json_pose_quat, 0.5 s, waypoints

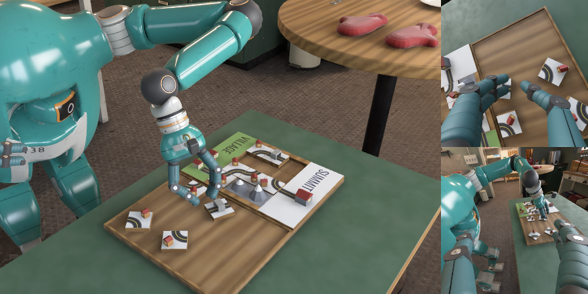R 384 -158 274, -10 94 -34, 99 9 -5, 126, tips 0 -75 146, 12 74 147, -12 74 147. L 538 152 83, 45 7 -89, -22 -96 -19, 19, tips 0 18 146, 12 -18 146, -12 -17 146. Base. Camera 1112 -282 679, -64 53 -55, 64 77 1
{"right": {"position": [0.384, -0.158, 0.274], "rotation": [0.439, -0.561, -0.594, -0.374], "gripper": 0.126, "thumb": [0.000, -0.075, 0.146], "index": [0.012, 0.074, 0.147], "middle": [-0.012, 0.074, 0.147]}, "left": {"position": [0.538, 0.152, 0.083], "rotation": [0.069, -0.963, 0.132, -0.227], "gripper": 0.019, "thumb": [0.000, 0.018, 0.146], "index": [0.012, -0.018, 0.146], "middle": [-0.012, -0.017, 0.146]}, "base": [0.000, 0.000, 0.000]}

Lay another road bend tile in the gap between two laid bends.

{"right": {"position": [0.384, -0.158, 0.275]}, "left": {"position": [0.559, 0.050, 0.063], "rotation": [0.065, -0.957, 0.162, -0.230], "gripper": 0.018, "thumb": [0.000, 0.019, 0.146], "index": [0.012, -0.017, 0.147]}}
